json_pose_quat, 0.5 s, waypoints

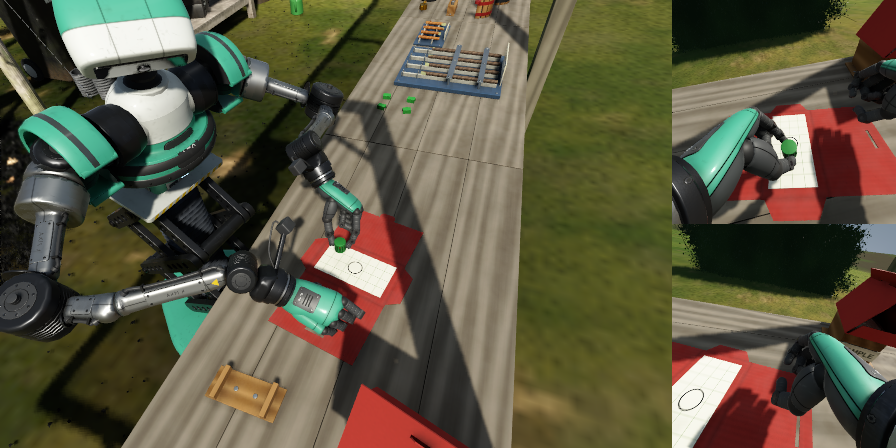R 647 -132 886, 21 46 -87, 98 -8 19, 11, tips 17 28 106, 18 66 107, 6 43 74, -9 40 66, -21 39 59. L 555 9 889, 14 -48 -86, -96 -29 1, 11, tips 15 -29 124, 15 -64 125, 7 -45 63, -10 -43 56, -22 -42 51. Base. Camera 840 -454 1537, -36 57 -74, 86 51 -3
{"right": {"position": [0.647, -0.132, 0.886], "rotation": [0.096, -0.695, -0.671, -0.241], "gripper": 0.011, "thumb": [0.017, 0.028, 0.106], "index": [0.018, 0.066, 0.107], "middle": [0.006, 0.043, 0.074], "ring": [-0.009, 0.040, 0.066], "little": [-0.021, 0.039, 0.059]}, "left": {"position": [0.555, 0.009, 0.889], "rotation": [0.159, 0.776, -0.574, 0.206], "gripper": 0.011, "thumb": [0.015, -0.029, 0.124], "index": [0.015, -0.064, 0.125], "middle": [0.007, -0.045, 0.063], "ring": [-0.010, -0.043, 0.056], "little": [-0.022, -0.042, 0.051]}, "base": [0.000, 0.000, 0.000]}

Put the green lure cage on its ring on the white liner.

{"right": {"gripper": 0.012, "thumb": [0.018, 0.028, 0.106], "index": [0.018, 0.065, 0.107], "little": [-0.021, 0.040, 0.059]}, "left": {"position": [0.595, 0.004, 0.873], "rotation": [0.144, 0.815, -0.517, 0.219], "gripper": 0.000, "thumb": [0.015, -0.039, 0.122], "index": [0.017, -0.054, 0.123], "ring": [-0.010, -0.044, 0.055], "little": [-0.021, -0.042, 0.051]}}
